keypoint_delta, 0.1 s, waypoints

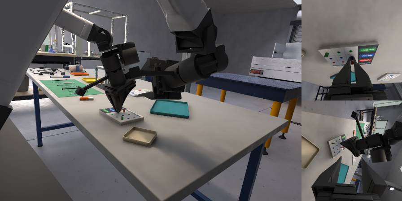R -22 90 515, -52 39 76, -16 -92 36, 59. L -106 211 630, 31 90 29, -68 0 73, 9. Camera 241, 2 26 97, 100 -9 0

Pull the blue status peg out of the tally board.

R500500500499500500499500500 L498497499504499498498499505
